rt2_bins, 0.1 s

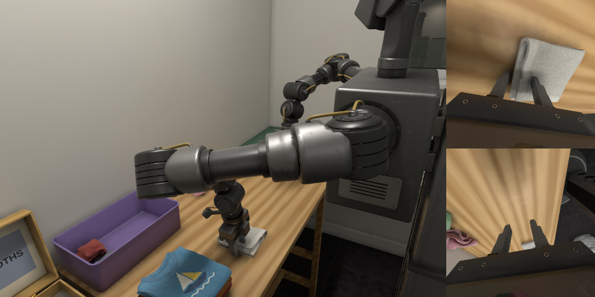R 414 -277 152, 0 34 -94, -100 1 1, 39. L 391 147 19, 1 -20 -98, 3 -98 20, 46. Base. Camera -8 794 662, 52 -77 -37, -83 -55 -4

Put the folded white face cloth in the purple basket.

0 128 128 128 128 128 128 164 127 128 129 125 128 128 161 128 128 128
